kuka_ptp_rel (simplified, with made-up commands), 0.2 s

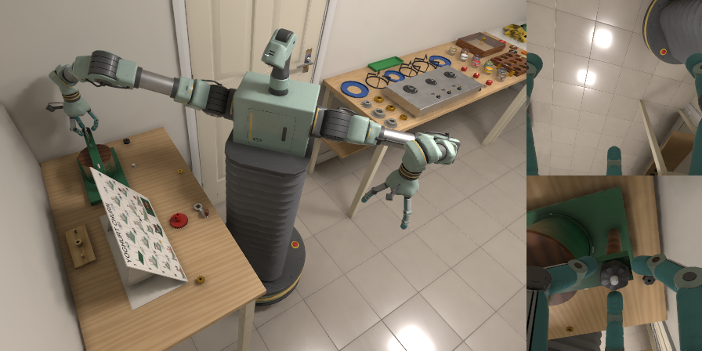R joints 137 54 98 71 24 70 -130, 108 -772 182, 0 0 -100, -100 -1 0, 40, tips 0 -28 147, 24 14 147, -24 15 147. L joints 132 97 -100 133 -137 155 -115, 241 440 286, 1 0 -100, 0 -100 0, 142, tips 0 82 147, 71 -41 147, -71 -41 147. Torso joints 430. Base. Camera 994 133 1113, -67 -11 -73, -23 97 7

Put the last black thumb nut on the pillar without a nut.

R: PTP_REL {A1 1.44, A2 -1.44, A3 -2.07, A4 0.35, A5 -0.66, A6 1.67, A7 -0.41}
L: PTP_REL {A1 -0.02, A2 0.02, A3 0.01, A4 -0.02, A5 -0.03, A6 0.01, A7 -0.06}
